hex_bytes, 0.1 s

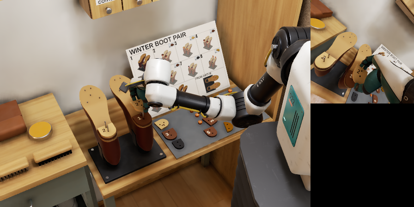R -88 907 982, -1 100 0, -47 0 88, 52, tips 16 13 124, 24 81 125, 6 81 125, -10 41 59, -21 41 53. Base. Camera 1912, -3 68 73, 100 4 0

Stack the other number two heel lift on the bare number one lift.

7FE80081B8008008009BC800800800800800800800800800800800800800800800800800800
